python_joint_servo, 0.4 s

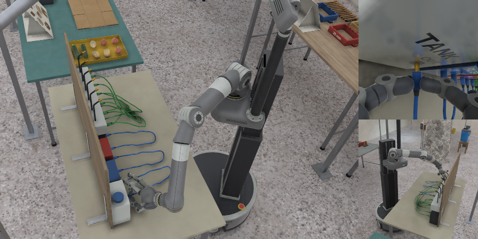R joints -56 89 37 54 -137 103 127, 489 590 861, 82 -24 -51, 32 -55 77, 7, tips 0 -18 157, 30 95 176, 0 12 161, -30 95 176. Torso joints 868. Base. Camera 230 1498 2454, 5 -68 -73, -98 -17 9
arm.servo_j([-0.978, 1.550, 0.650, 0.935, -2.385, 1.800, 2.222])
arm.gripper.move(0.007)
arm.move_thumb(0.000, -0.018, 0.157)
arm.move_index(0.030, 0.095, 0.176)
arm.move_middle(0.000, 0.012, 0.161)
arm.move_ring(-0.030, 0.095, 0.176)
torso.move(0.868)
base.move(0.000, 0.000, 0.000)

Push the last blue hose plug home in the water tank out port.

arm.servo_j([-0.990, 1.566, 0.646, 0.886, -2.382, 1.786, 2.187])
arm.gripper.move(0.000)
arm.move_thumb(0.000, -0.001, 0.146)
arm.move_middle(0.000, -0.018, 0.138)
arm.move_ring(-0.030, 0.094, 0.176)
base.move(0.000, 0.000, 0.001)
